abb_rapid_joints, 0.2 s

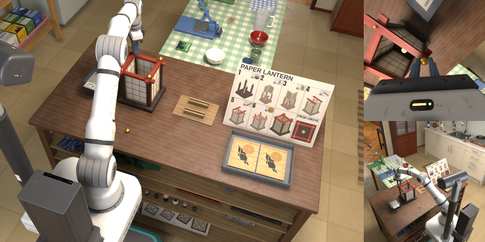R joints -13 46 59 0 75 63, 727 149 223, 0 0 -100, 77 64 0, 21. Torso joints 490. Base. Camera -476 -407 1282, 63 16 -76, 31 -95 6
MoveAbsJ [-12.7,46.4,58.9,-0.3,74.6,62.8], vmax, fine, tool0;
g_MoveTo 20.8;
Set_torso [489.7];
Set_base [0.0,0.0,0.0];

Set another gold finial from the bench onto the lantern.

MoveAbsJ [-12.8,46.3,59.3,-0.3,74.5,94.3], vmax, fine, tool0;
g_MoveTo 0.0;
Set_base [-0.1,0.0,0.0];
